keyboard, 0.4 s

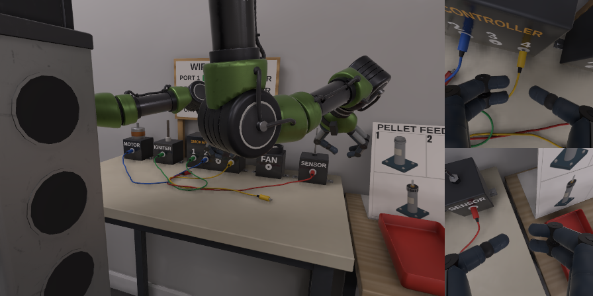R 337 179 735, 39 85 36, 80 -11 -59, 24, tips 0 -21 129, 12 21 131, -12 20 131. L 18 237 894, 12 92 38, 98 -4 -21, 24, tips 0 21 130, 12 -20 131, -12 -20 131. Base. Camera 312, 0 22 97, 100 -2 0

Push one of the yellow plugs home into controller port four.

R> x1 L> a1 r1 s3 i3 l1
